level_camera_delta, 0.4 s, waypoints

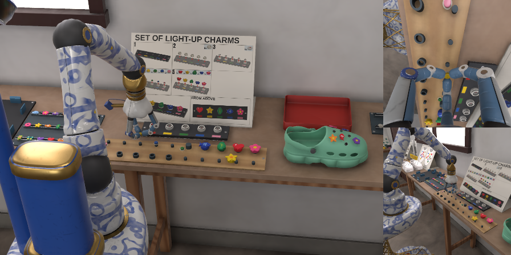R -217 1196 1656, -1 100 0, 54 1 84, 10, tips 0 -13 133, 12 7 133, -11 7 133. Base. Camera 1236, -3 58 82, 100 4 0

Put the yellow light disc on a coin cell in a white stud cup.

R555492551499500501490t500502499i496498497m504498497 B500500500
